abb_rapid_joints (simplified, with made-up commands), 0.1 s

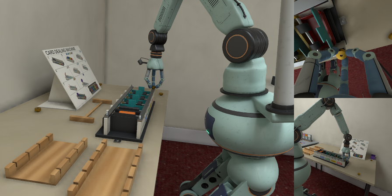R joints 43 30 113 11 30 86, 311 -314 101, 1 -1 -100, -75 -66 0, 19, tips 0 -20 147, 12 9 144, -12 13 146. Torso joints 267. Base. Camera 222 853 368, 10 -96 -28, -99 -12 7
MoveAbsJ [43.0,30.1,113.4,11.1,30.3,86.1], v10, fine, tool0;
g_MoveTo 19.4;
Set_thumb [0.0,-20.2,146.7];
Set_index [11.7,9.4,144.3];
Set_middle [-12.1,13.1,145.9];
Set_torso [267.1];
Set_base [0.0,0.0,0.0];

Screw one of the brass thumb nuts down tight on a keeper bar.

MoveAbsJ [42.8,30.0,113.5,11.1,30.2,85.3], v10, fine, tool0;
g_MoveTo 4.7;
Set_thumb [0.0,-8.2,141.7];
Set_index [10.7,5.4,143.3];
Set_middle [-7.1,-2.9,139.9];
Set_base [0.0,-0.2,0.0];
